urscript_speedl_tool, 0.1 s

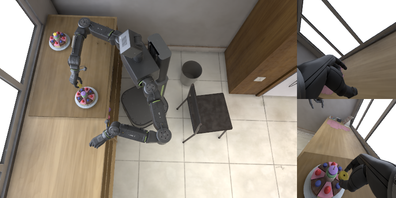R -480 1464 625, 22 97 -14, -53 0 -85, 13, tips 13 22 104, 13 57 105, 6 38 53, -8 35 47, -18 35 43. L -310 1389 188, -32 93 -20, 79 38 49, 36, tips 12 -5 105, 12 -72 105, 5 -36 62, -8 -33 55, -18 -33 50. Base. Camera 2434, 2 94 33, 100 -2 0

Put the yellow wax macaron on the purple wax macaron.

speedl(in_tool([0.064, 0.088, 0.027, 0.00, 0.00, 0.00]), a=5) # right
rq_move(255) # right
set_thumb([0.000, 0.000, 0.000]) # right
set_index([0.000, 0.000, 0.000]) # right
set_middle([0.000, 0.000, 0.000]) # right
set_ring([0.004, 0.011, -0.011]) # right
set_little([0.000, 0.000, 0.000]) # right
speedl(in_tool([0.000, 0.000, 0.000, 0.00, 0.00, 0.00]), a=5) # left
rq_move(140) # left
set_thumb([0.000, 0.000, 0.000]) # left
set_index([0.000, 0.000, 0.000]) # left
set_middle([0.000, 0.000, 0.000]) # left
set_ring([0.000, 0.000, 0.000]) # left
set_little([0.000, 0.000, 0.000]) # left
set_base([0.000, 0.000, 0.00])
